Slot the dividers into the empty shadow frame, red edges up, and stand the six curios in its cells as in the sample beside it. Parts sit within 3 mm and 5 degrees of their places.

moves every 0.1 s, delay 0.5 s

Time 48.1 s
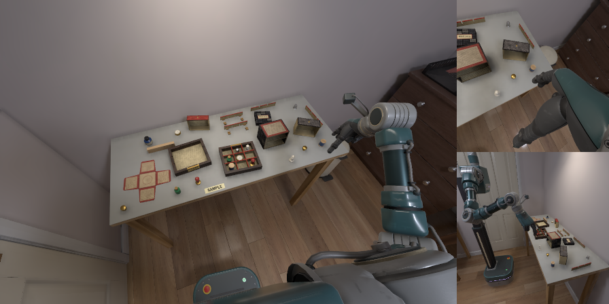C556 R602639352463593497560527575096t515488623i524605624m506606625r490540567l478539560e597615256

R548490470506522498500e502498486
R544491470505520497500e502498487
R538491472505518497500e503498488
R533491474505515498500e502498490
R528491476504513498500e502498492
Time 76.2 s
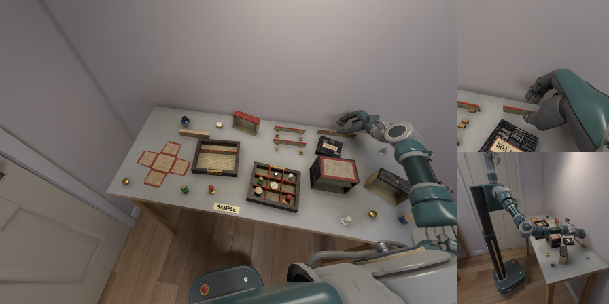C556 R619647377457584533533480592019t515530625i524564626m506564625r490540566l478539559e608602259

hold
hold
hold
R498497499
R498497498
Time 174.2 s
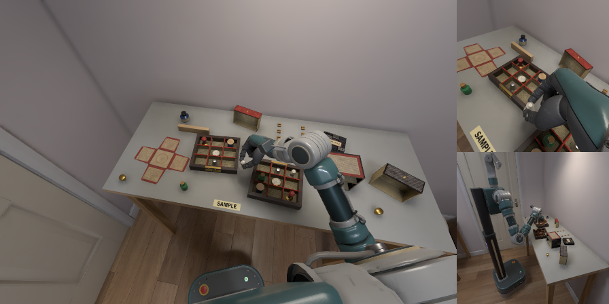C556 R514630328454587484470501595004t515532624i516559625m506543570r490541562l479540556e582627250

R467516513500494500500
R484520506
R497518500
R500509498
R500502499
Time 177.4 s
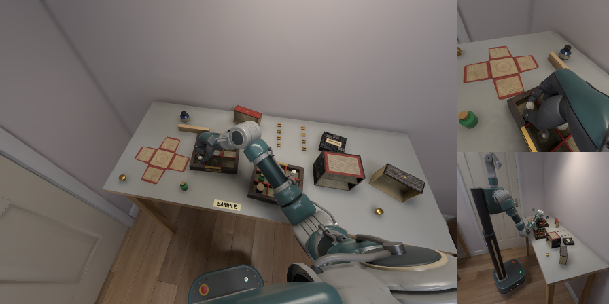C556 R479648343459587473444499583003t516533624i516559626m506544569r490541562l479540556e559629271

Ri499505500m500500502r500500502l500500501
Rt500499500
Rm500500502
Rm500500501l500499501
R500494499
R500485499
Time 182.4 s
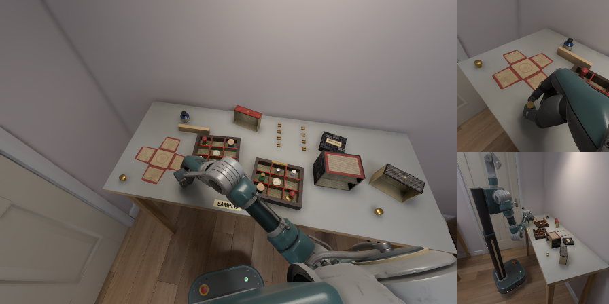C556 R467643319449585485471500596001t515535625i516559626m506544571r491540563l478539558e558634253

R540496531500519499500
R540500531500518500500
R538506529500515500500
R532511525500512499500
R519518515500507499500
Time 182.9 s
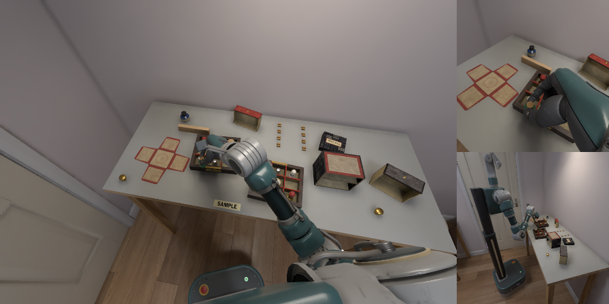C556 R486632333447585498496500600001t515535625i516559626m507544570r490541562l478540556e561633256

R506520505
R500513499t501504499m500500499
R498504498
hold
R499500499
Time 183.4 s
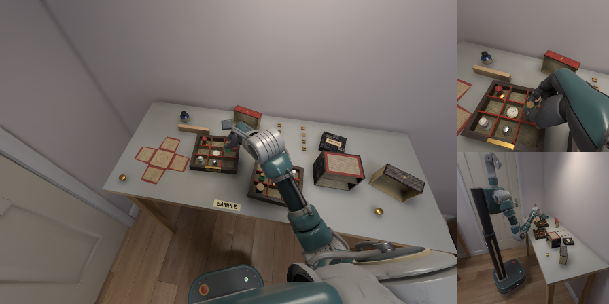C556 R505635349449585511523501597001t515535625i516559626m507544570r490541562l478540556e563632257

hold
R499502499
R499504499
R499506499
R499507500
R499508499e503500497
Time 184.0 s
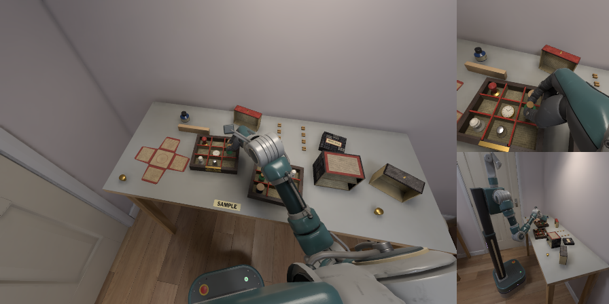C556 R506640350449585512524501597001t515535625i516559626m507544569r490541562l478540556e564633254

R499509499e503500497
R500509499501501500500e502500496
R500508499
R499506499
R499504499
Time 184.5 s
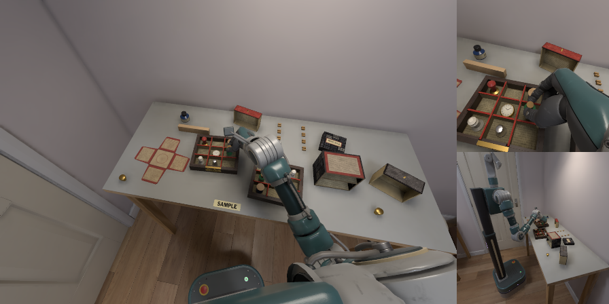C556 R506643350449585512524501597001t515535625i516559626m507544569r490541562l478540556e564633253

hold
hold
Rt501503499i500497499
Rt500501500i500499500
Rt500499500i500501500
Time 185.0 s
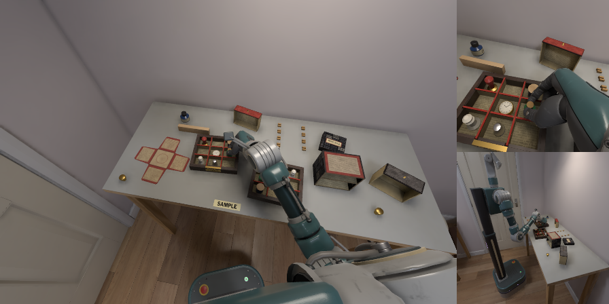C556 R506647350449585513525500597001t515535625i516559626m507544569r490541562l478540556e565633251

Rt500499500i500502500
Rt500498500i500502500
Rt500497500i500503500
Rt499494500i499505500m500500501r500500501l500500501
Rm500500502r500500502l500500502
Rr500499503
Rt500499500i500501500m500500502r500499503
R499498499m500500502r500500502l501500501
R499490499m500500502
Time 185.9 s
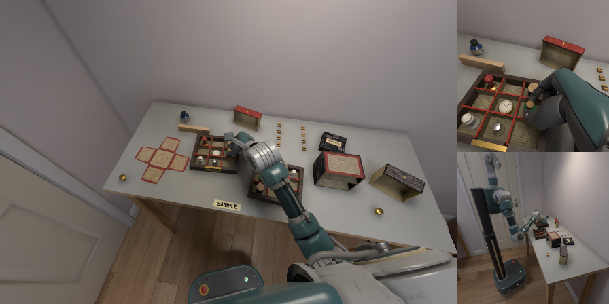C556 R506648350449585513525500597006t516532625i516562626m507544569r490541562l478540556e565633251

R500480498m500500502r500500501
R503471493l500499501
R507466487
R511468479
R514475473
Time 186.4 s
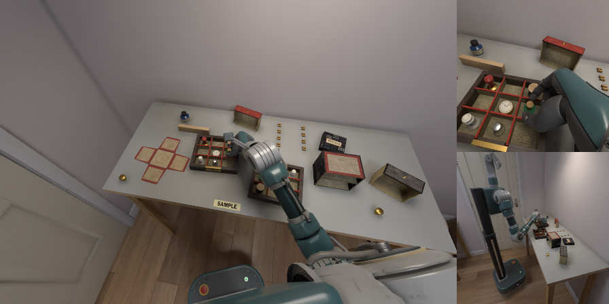C556 R506647350449585513525500597012t515528625i515566626m507544572r490540565l478540558e565633251

R513483476l501500501
R509489483
R504495491
hold
hold
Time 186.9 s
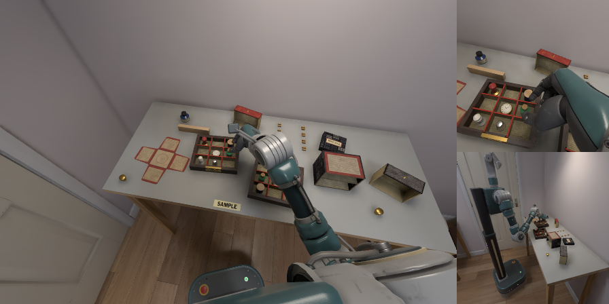C556 R509632344449585513525500597012t515528625i515566626m507544574r490540566l478539559e567632253

hold
hold
hold
hold
hold
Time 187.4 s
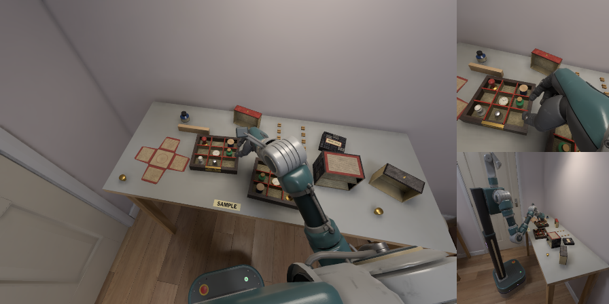C556 R513628338449585513525500597012t515528625i515566626m507544574r490540566l479539560e571632248

hold
hold
hold
hold
hold
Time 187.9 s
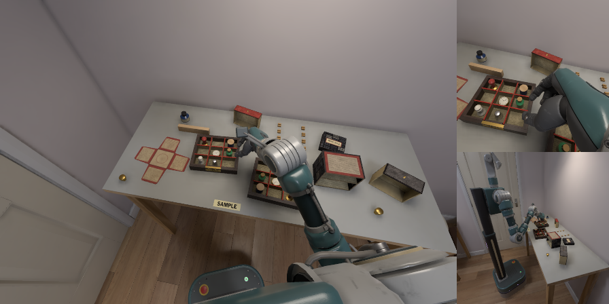C556 R513628338449585513525500597012t515528625i515566626m507544574r490540566l479539560e571632249

done
